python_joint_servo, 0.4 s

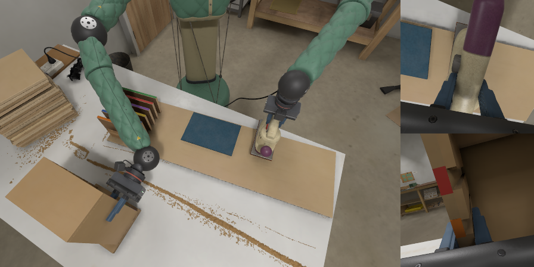R joints 88 25 -116 54 1 -63 -63, 1192 -370 1017, 84 -54 0, -54 -84 0, 18. L joints 96 39 -104 86 -86 80 -159, 898 225 990, 0 0 -100, 42 91 0, 34. Torso joints 708. Base. Camera 1306 -75 1669, -49 1 -87, 8 100 -3
right.servo_j([1.529, 0.430, -2.029, 0.949, 0.022, -1.091, -1.100])
right.gripper.move(0.018)
left.servo_j([1.668, 0.678, -1.808, 1.498, -1.493, 1.391, -2.774])
left.gripper.move(0.034)
torso.move(0.708)
base.move(0.000, 0.000, 0.000)

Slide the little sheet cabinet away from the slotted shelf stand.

right.servo_j([1.527, 0.429, -2.030, 0.952, 0.013, -1.080, -1.095])
right.gripper.move(0.050)
left.servo_j([1.670, 0.675, -1.807, 1.493, -1.489, 1.398, -2.780])
left.gripper.move(0.024)
base.move(0.000, 0.000, 0.001)
